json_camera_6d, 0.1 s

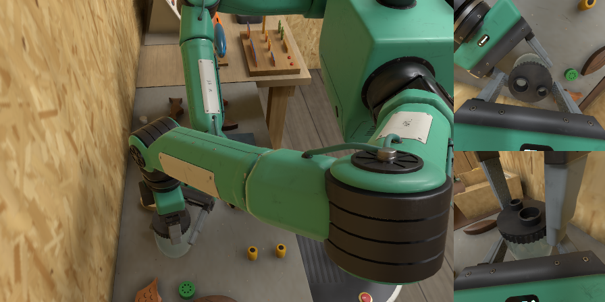R -112 168 785, -35 85 -40, -93 -28 23, 77. L -112 135 753, -1 70 71, 31 68 -66, 87. Camera 729, 0 -70 -71
{"right": {"position": [-0.112, 0.168, 0.785], "rotation": [-0.087, -0.452, -0.888, -0.933, -0.275, 0.231], "gripper": 0.077}, "left": {"position": [-0.112, 0.135, 0.753], "rotation": [0.950, -0.215, 0.228, 0.313, 0.681, -0.662], "gripper": 0.087}}

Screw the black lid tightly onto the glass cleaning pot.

{"right": {"position": [-0.112, 0.168, 0.785], "rotation": [-0.084, -0.450, -0.889, -0.933, -0.277, 0.229], "gripper": 0.067}, "left": {"position": [-0.112, 0.135, 0.753], "rotation": [0.692, -0.504, 0.518, 0.722, 0.501, -0.477], "gripper": 0.087}}
